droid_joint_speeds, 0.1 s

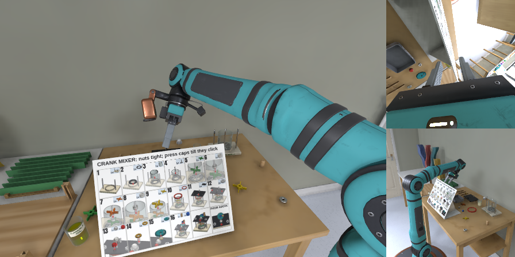R joints -35 -3 94 32 108 -61, 404 374 1086, -55 23 -80, -83 -24 50, 40. Base. Camera -66 252 1393, 88 6 -47, 7 -100 -1

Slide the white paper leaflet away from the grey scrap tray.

[-0.08, -0.05, 0.18, 0.00, -0.15, 0.00, 0.63, 0.000, 0.000, 0.00]
